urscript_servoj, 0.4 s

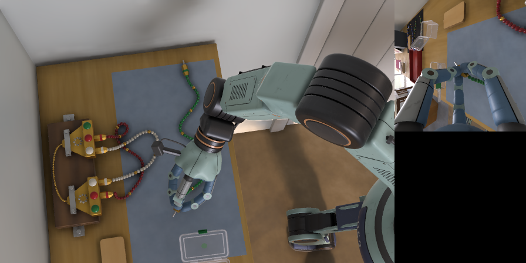R joints 36 32 116 74 57 29, 434 -106 63, 43 61 -67, -39 -54 -75, 1, tips 0 -5 143, 10 2 144, -11 2 144. Torso joints 227. Base. Camera 429 124 1299, -4 -29 -96, -99 10 1
servoj([0.6204, 0.5636, 2.0243, 1.2873, 1.0019, 0.5031])
rq_move(253)
set_thumb([0.000, -0.005, 0.143])
set_index([0.010, 0.002, 0.144])
set_middle([-0.011, 0.002, 0.144])
set_torso([0.227])
set_base([0.000, 0.000, 0.0000])

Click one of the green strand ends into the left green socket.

servoj([0.4836, 0.4931, 2.1317, 1.8488, 0.7211, 0.5279])
rq_move(226)
set_thumb([0.000, 0.011, 0.132])
set_index([-0.017, -0.010, 0.123])
set_middle([0.016, -0.009, 0.124])
set_base([0.000, 0.000, 0.0004])
